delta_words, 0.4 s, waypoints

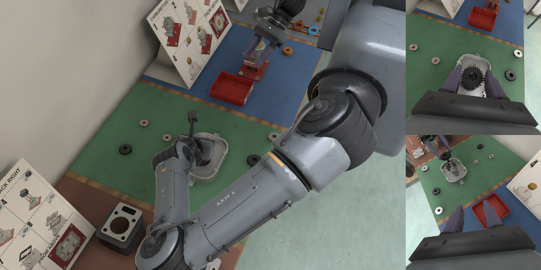R 177 885 1020, -53 71 -46, -66 0 75, 45. L 11 956 730, 20 68 70, 96 0 -27, 53. Base. Camera 1068, 1 78 62, 100 -1 0

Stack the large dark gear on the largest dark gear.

R right 0 L down 26 tipaway 0 close 10 B500500500
